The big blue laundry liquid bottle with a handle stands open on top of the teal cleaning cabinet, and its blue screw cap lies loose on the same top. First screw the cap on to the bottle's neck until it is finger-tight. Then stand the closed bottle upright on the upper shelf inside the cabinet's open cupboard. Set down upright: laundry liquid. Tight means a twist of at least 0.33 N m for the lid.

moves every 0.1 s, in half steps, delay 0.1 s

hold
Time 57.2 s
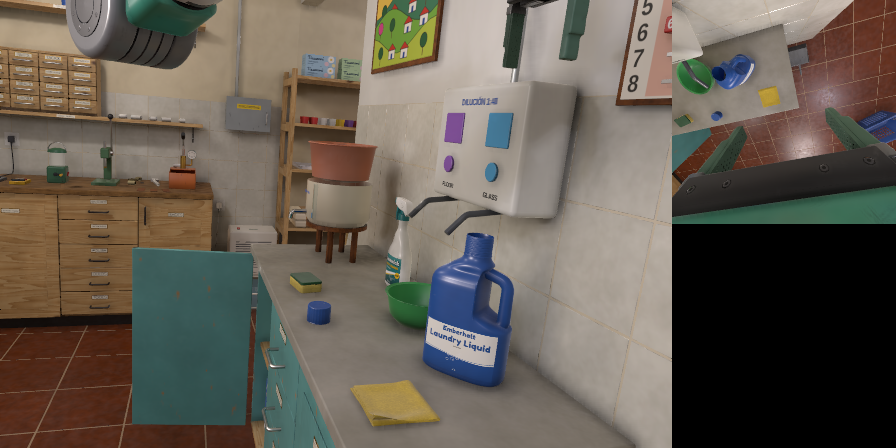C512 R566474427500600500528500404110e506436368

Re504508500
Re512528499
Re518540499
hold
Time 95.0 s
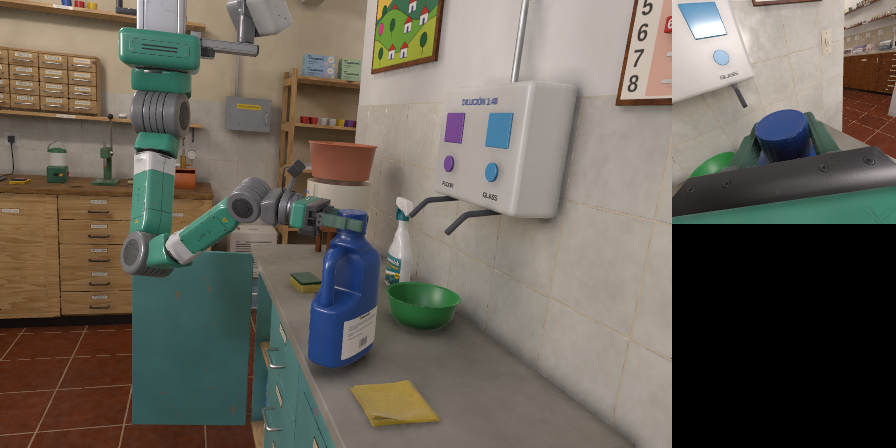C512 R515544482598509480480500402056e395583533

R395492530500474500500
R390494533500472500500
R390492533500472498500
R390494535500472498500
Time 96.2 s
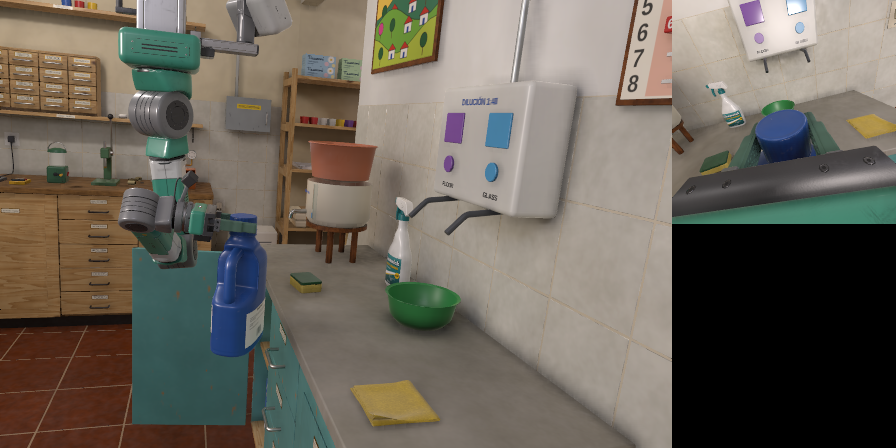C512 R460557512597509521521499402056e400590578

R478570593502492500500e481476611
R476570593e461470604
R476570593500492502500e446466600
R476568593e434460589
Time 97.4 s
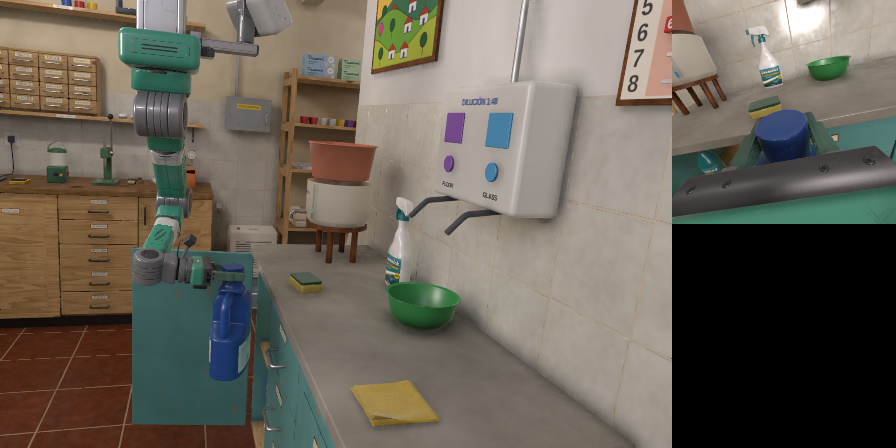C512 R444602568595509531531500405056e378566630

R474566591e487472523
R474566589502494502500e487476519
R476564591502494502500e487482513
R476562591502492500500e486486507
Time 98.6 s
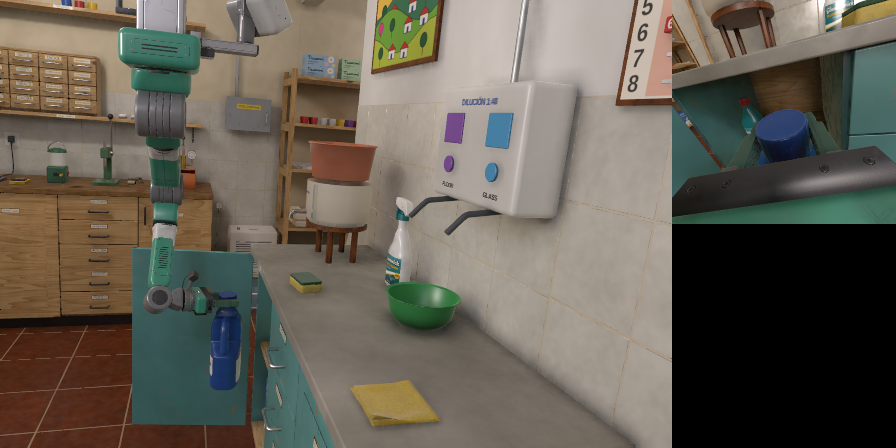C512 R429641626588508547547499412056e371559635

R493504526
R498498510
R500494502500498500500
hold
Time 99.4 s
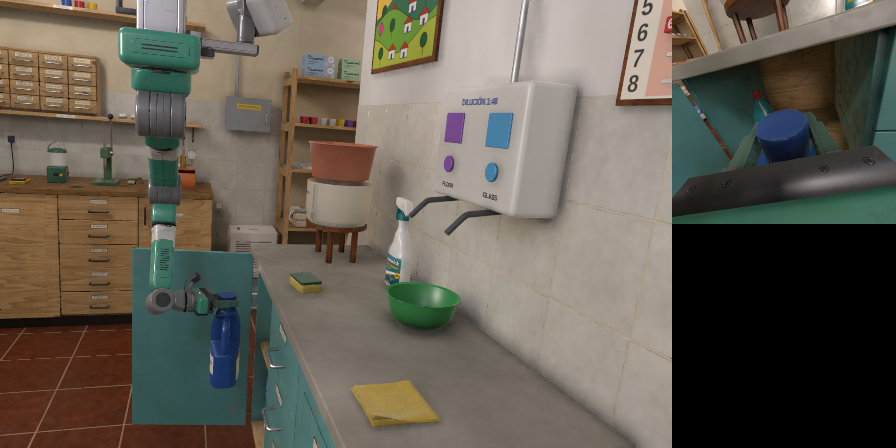C512 R427644633585509552552500414056e369559635

R571492521
R589492526502500496500e542506506
R597494528e548506506
R601494530e548504504
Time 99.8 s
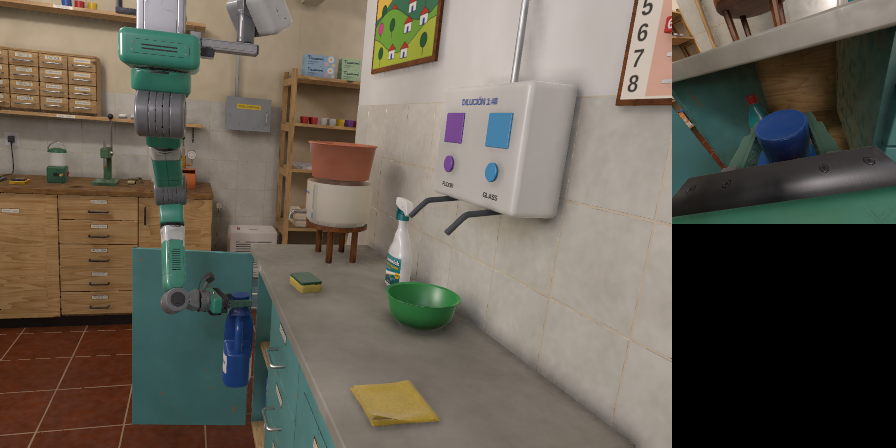C512 R440644636585509552552500415056e375559636

R595494530e546504504
R593494528e546504502
R591494528e546506500
R591494528e546506496
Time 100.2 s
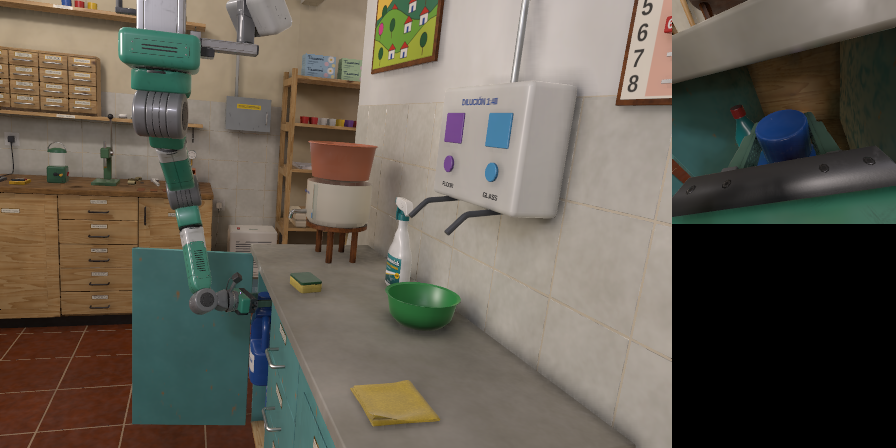C512 R460645642585508552552500415056e385560636

R591494528e548506496
R585494528500498500500e548508492
R569502521
R549508516
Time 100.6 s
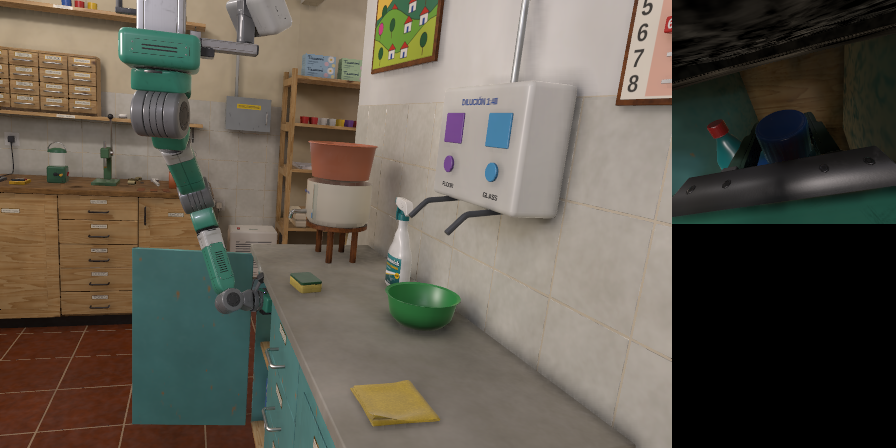C512 R478645648585508552552500415056e395562634

R526516509
R510516504
R502510502
hold
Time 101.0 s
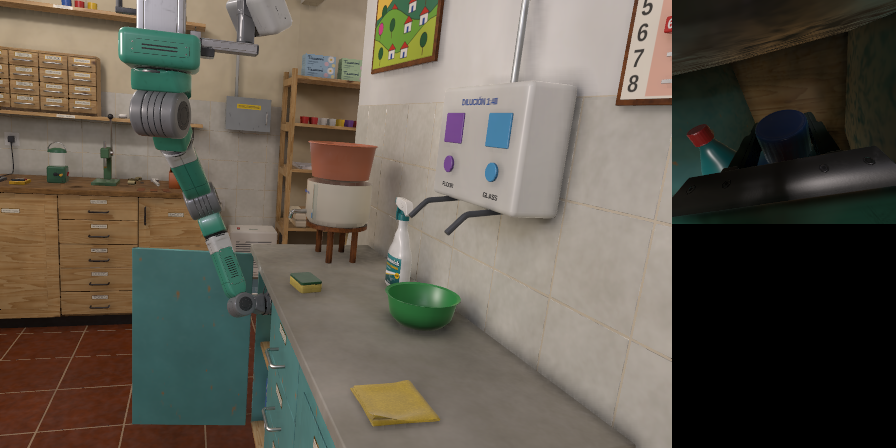C512 R485648650585508552552500415056e400565630

hold
hold
R500502500502500500529
hold
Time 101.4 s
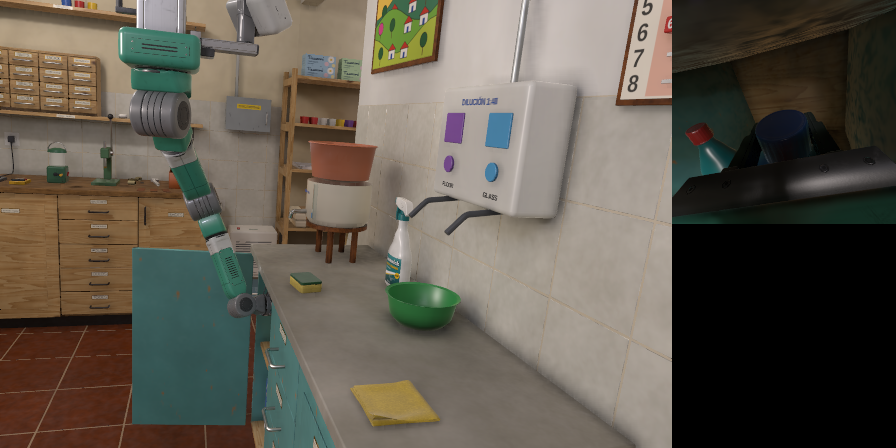C512 R485649650585509552553500415056e400565630

hold
hold
R492500496
R479500487
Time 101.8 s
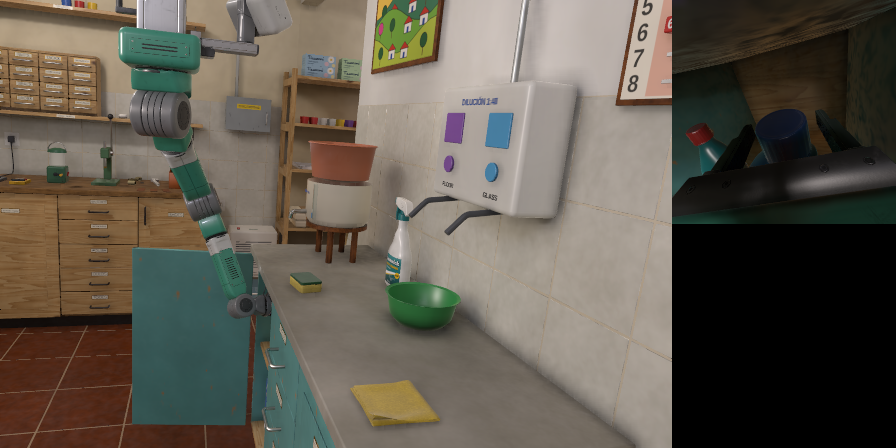C512 R485649650585508553553500415085e400566630

R459500476
R442500463
R426498455e460496510
R418498450e460496508
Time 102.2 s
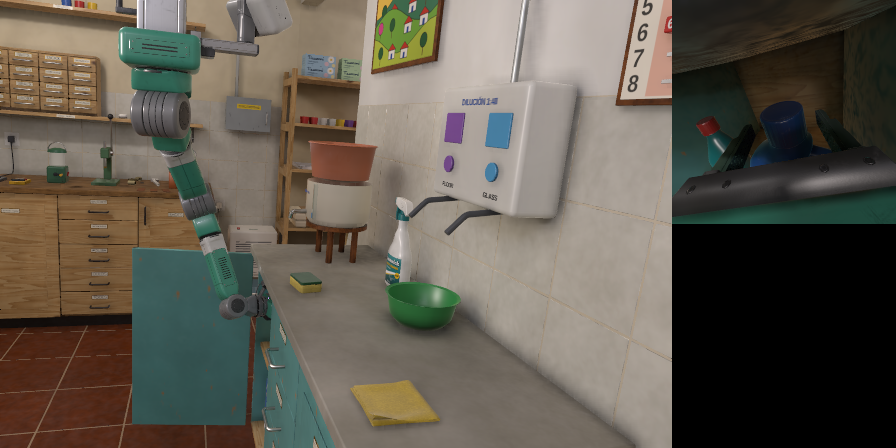C512 R478649645585509553553500415085e395566631

R416498450e458498502
R416498448e458500498
R420498451
R424498453
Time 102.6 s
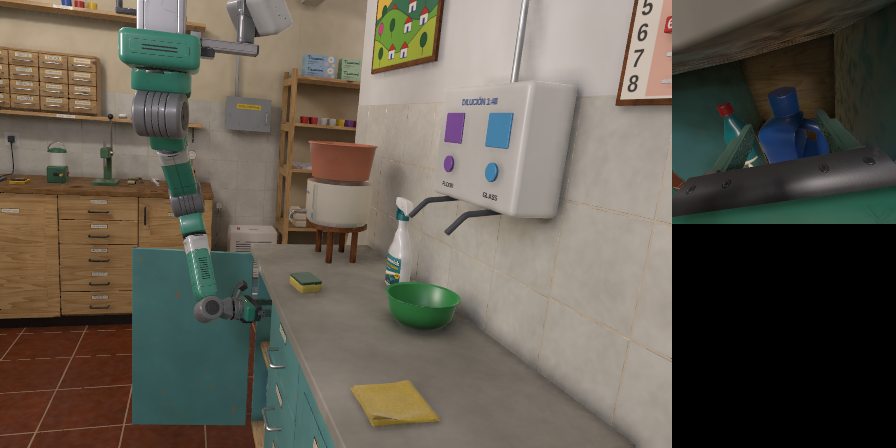C512 R460649635585509553553500415085e386565632

R438500461
R455500472
R475498485
hold
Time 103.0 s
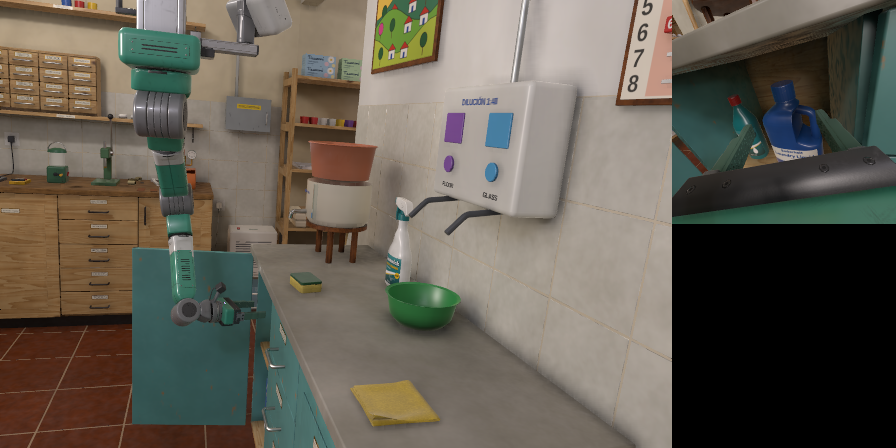C512 R447649627585509553553500415085e379566630

hold
hold
hold
hold
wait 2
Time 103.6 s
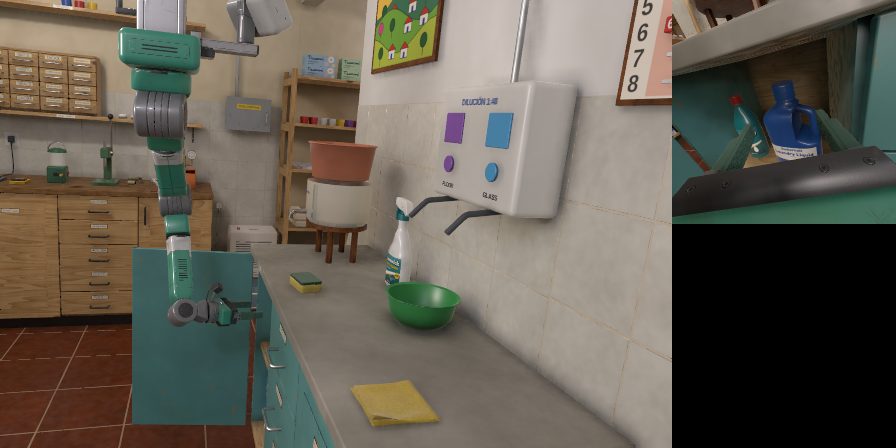C512 R446648626585508552553500415085e379566630

R498502502
hold
hold
hold
hold
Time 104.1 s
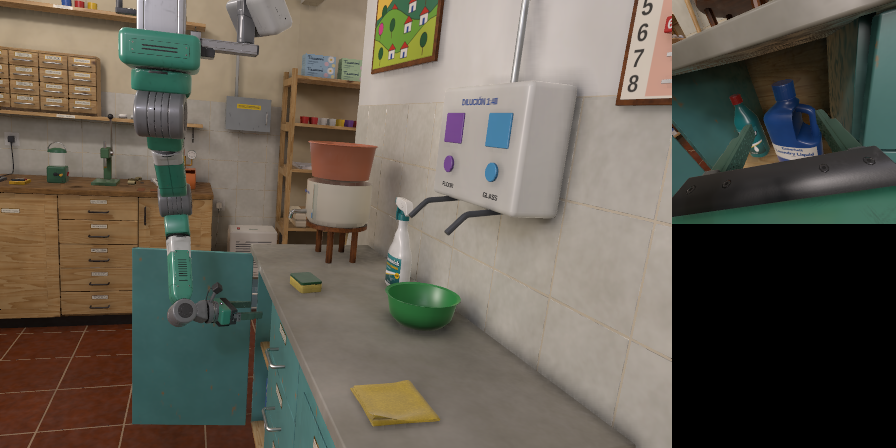C512 R446649626585508552553500415085e379566630

hold
hold
hold
hold
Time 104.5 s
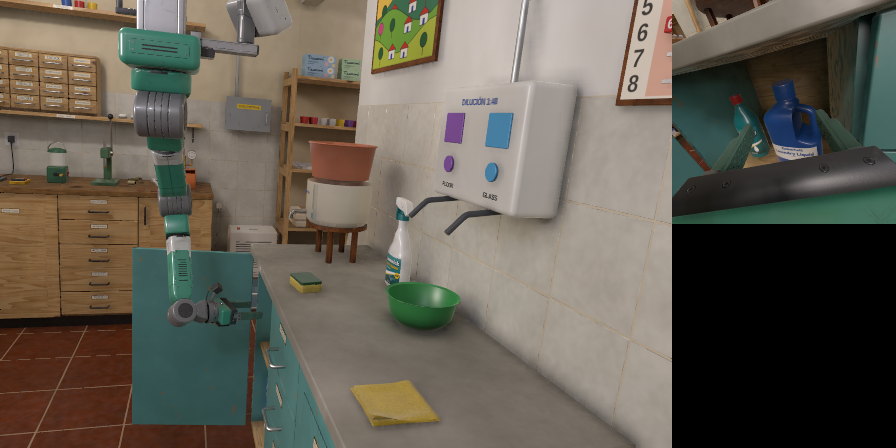C512 R446649626585508552553500415085e379566630

hold
hold
hold
hold
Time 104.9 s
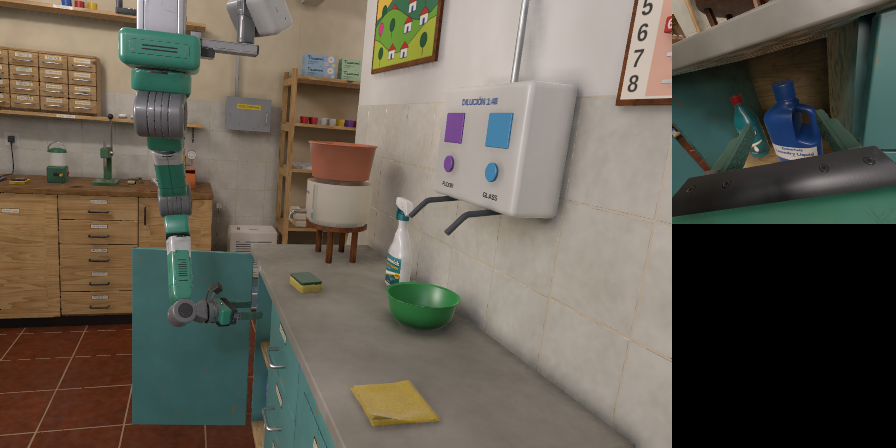C512 R446649626585508553553500415085e379566630

done
